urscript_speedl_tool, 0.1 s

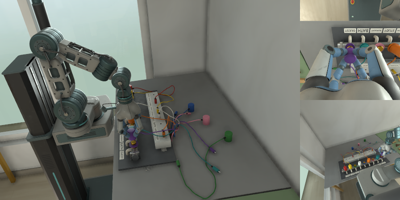R -147 653 828, 1 100 0, 63 0 78, 28, tips 0 -24 156, 24 0 157, 0 23 157, -23 0 157. Base. Camera 782, -5 52 85, 100 10 0

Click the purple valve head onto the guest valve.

speedl(in_tool([0.000, 0.000, 0.026, 0.00, 0.00, 0.00]), a=5)
rq_move(235)
set_thumb([0.000, 0.000, 0.000])
set_index([0.000, 0.000, 0.000])
set_middle([0.000, 0.000, 0.000])
set_ring([0.000, 0.000, 0.000])
set_base([0.000, 0.000, 0.00])
